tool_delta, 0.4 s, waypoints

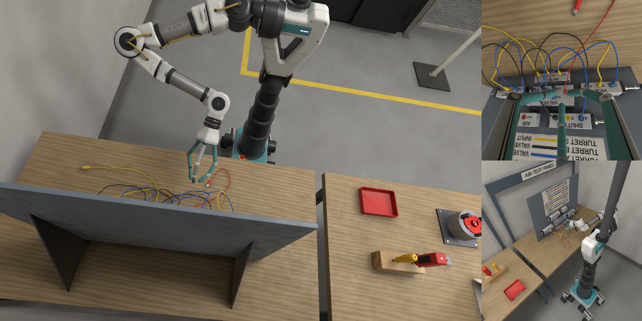R -44 946 382, -24 64 -73, 75 -36 -55, 26, tips 0 -19 199, 17 10 199, -17 10 199. Base. Camera 1964, 12 89 44, 99 -13 0

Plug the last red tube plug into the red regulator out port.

R655450521513500507499i500500500m500500500 B500500500
